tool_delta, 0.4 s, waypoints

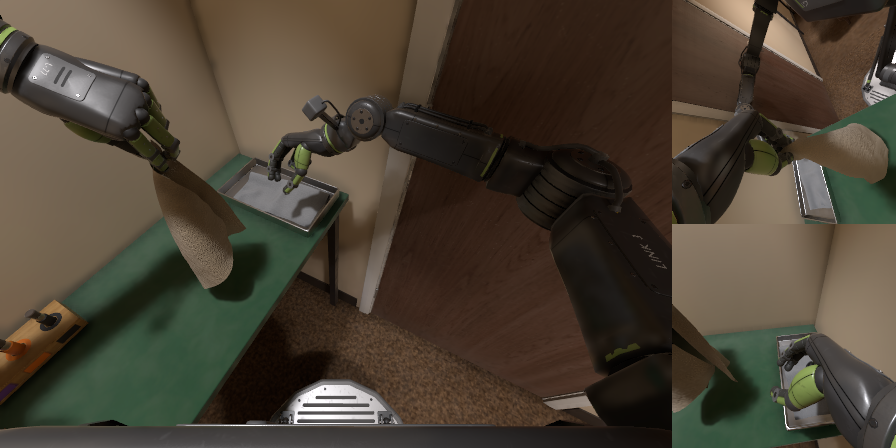R -112 386 413, -49 79 -37, -61 -1 79, 32, tips 15 23 124, 23 70 125, 6 70 125, -10 40 66, -21 39 60. L -240 234 297, 8 93 36, -98 0 20, 0, tips 15 -41 124, 25 -50 126, 6 -51 125, -10 -43 56, -22 -42 51. Base. Head 0 52. Camera 553, 0 79 62, 100 0 0

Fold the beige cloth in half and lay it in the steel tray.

R500500500500500500501t500500500i500500500m500500500r500500500l500500500 L500500500t502489495i497507497m499506497r500500500l500500500 B500500500 E499500
